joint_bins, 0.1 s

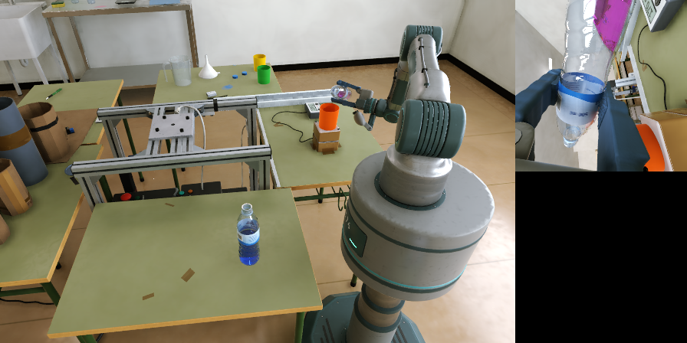R joints 113 76 80 -78 -85 -38, 1 -694 172, 81 -58 1, 28 38 -88, 56. Torso joints 270. Camera 494 631 863, -9 -78 -62, -99 13 -2

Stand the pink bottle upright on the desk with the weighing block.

128 129 127 129 128 146 135 128
